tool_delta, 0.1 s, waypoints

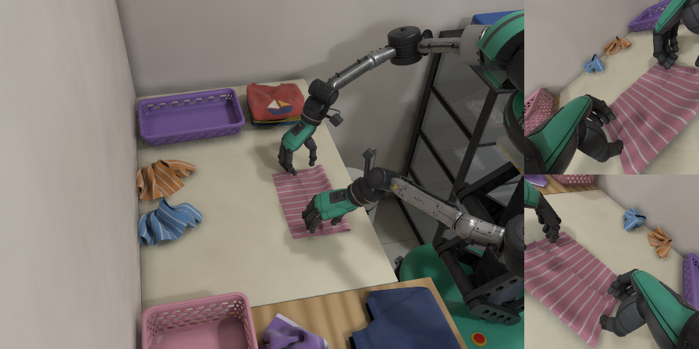R 114 976 1044, 21 97 -7, -91 17 -39, 41, tips 15 19 124, 21 75 125, 4 75 125, -13 75 122, -28 77 109. L 156 980 846, -7 99 10, 100 8 -3, 39, tips 15 -20 124, 21 -74 125, 4 -74 125, -13 -75 122, -28 -76 110. Base. Camera 1772, 0 69 72, 100 0 0

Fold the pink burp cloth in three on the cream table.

R501499496501500500499t500501500i500500500m500500500r500500500l500500500 L499500500512498501499t500500500i500500500m500500500l500500500 B500500500
